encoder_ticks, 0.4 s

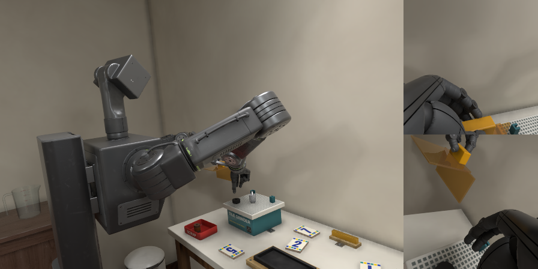R joints 116 25 -125 114 57 -32 83, 491 22 953, -1 17 -99, 84 54 8, 43, tips 13 12 104, 20 67 105, 5 67 105, -8 34 55, -18 33 50. L joints 55 65 -49 112 85 -45 56, 539 180 1023, 1 -74 -67, -100 0 0, 11, tips 13 -27 104, 21 -51 105, 5 -51 105, -9 -36 47, -18 -35 43. Torso joints 686. Base. Camera -194 -845 1321, 53 84 -13, 83 -54 -10
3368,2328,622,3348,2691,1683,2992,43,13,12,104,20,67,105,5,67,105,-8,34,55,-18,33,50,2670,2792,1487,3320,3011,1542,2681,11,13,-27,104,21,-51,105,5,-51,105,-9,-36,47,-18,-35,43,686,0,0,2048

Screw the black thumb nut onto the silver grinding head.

3362,2273,603,3295,2829,1716,2717,43,13,12,104,20,67,105,5,67,105,-8,34,55,-18,33,49,2671,2792,1487,3320,3011,1540,2682,0,15,-41,99,19,-44,102,5,-45,103,-9,-36,47,-18,-35,43,686,0,0,2048
